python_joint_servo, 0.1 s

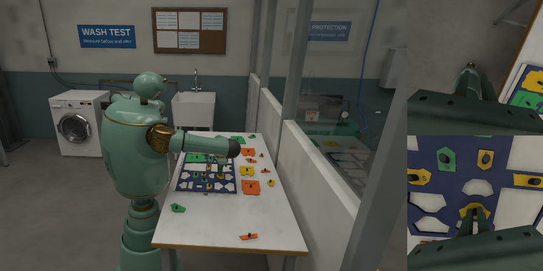R joints 85 26 -104 94 102 -86 112, 459 -104 23, 1 0 -100, 27 96 0, 11. L joints 83 100 -90 128 112 -94 -68, 291 447 125, 0 1 -100, 82 -57 -1, 26. Torso joints 366. Base. Camera -300 -1187 827, 47 79 -39, 86 -50 1
right.servo_j([1.475, 0.452, -1.811, 1.641, 1.788, -1.500, 1.950])
right.gripper.move(0.011)
left.servo_j([1.440, 1.750, -1.569, 2.238, 1.949, -1.646, -1.179])
left.gripper.move(0.026)
torso.move(0.366)
base.move(0.000, 0.000, 0.000)

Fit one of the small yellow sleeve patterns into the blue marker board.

right.servo_j([1.473, 0.452, -1.812, 1.640, 1.787, -1.499, 1.949])
right.gripper.move(0.026)
